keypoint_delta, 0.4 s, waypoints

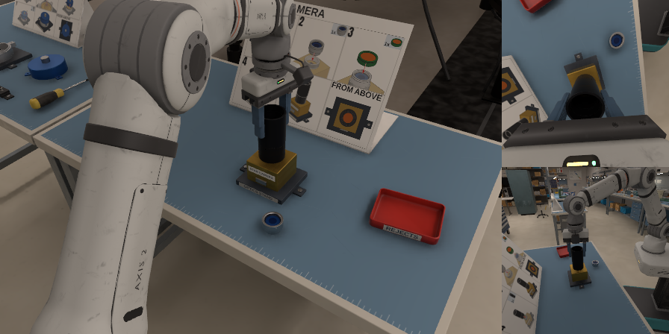R 25 487 710, 0 100 0, -75 0 -66, 57. Camera 1499, -2 64 76, 100 4 0

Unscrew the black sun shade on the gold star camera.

R501499501440501515557500486
